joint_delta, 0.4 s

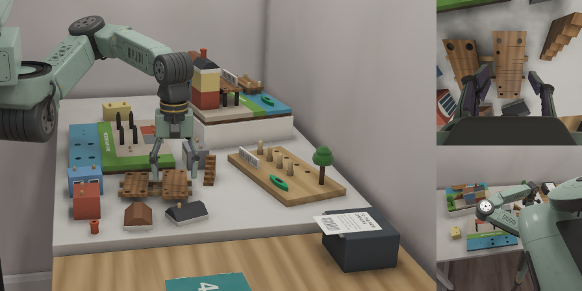R joints -68 105 78 136 71 87 30, 550 -14 48, 0 0 -100, 99 -14 1, 75. Torso joints 579. Base. Camera 337 -1395 645, 21 91 -36, 98 -22 2

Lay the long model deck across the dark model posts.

R502492519505516492505500 B500500500
